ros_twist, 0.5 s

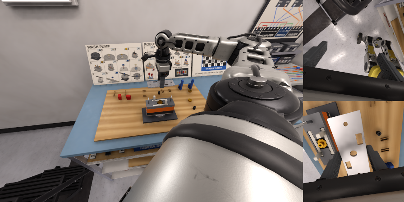R 351 -460 181, 0 0 -100, 73 -68 0, 56. L 288 365 388, 0 0 -100, 0 -100 0, 110. Base. Head -51 45. Camera 92 -63 502, 45 -55 -70, -77 -63 0

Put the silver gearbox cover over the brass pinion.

right_twist: {linear: {x: -0.032, y: 0.050, z: -0.001}, angular: {x: 0.00, y: 0.00, z: 0.01}}
right_gripper: {position: 0.046}
left_twist: {linear: {x: 0.000, y: 0.000, z: 0.000}, angular: {x: 0.00, y: 0.00, z: 0.00}}
left_gripper: {position: 0.110}
cmd_vel: {linear: {x: 0.000, y: 0.000}, angular: {z: 0.000}}
head: {pan: 0.00, tilt: 0.00}
